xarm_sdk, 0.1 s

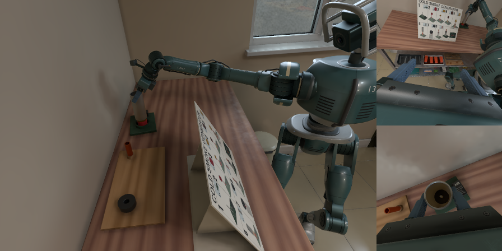R 232 -842 176, 16 -56 -81, -96 -27 0, 57. L 381 234 315, 12 -84 -52, -99 -16 4, 110. Base. Camera 971 -263 644, -74 -33 -58, -37 93 -5
right.set_servo_cartesian([231.6, -841.8, 176.1, 179.7, -35.5, -74.0])
right.set_gripper_position(439)
left.set_servo_cartesian([381.0, 233.9, 315.1, 176.1, -58.4, -77.3])
left.set_gripper_position(850)
base.move(0.0, 0.0, 0.0)

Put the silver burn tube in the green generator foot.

right.set_servo_cartesian([231.1, -840.9, 160.1, 179.7, -35.4, -74.0])
right.set_gripper_position(365)
left.set_servo_cartesian([381.1, 234.1, 315.1, 176.1, -58.4, -77.3])
base.move(0.0, 0.1, 0.0)
